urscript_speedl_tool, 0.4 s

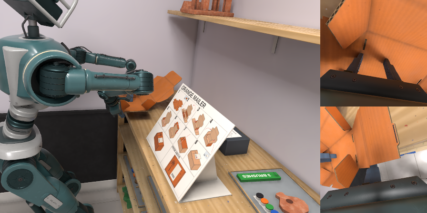R -156 578 1287, 32 79 52, 24 46 -85, 0. L -144 573 1549, 1 100 0, 33 0 -94, 59. Base. Camera 1408, 3 37 93, 100 -8 0

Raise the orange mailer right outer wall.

speedl(in_tool([0.041, -0.126, -0.048, 0.02, -0.28, 0.13]), a=5) # right
rq_move(255) # right
speedl(in_tool([0.000, 0.000, 0.000, 0.00, 0.00, 0.00]), a=5) # left
rq_move(116) # left
set_base([0.000, 0.000, 0.000])
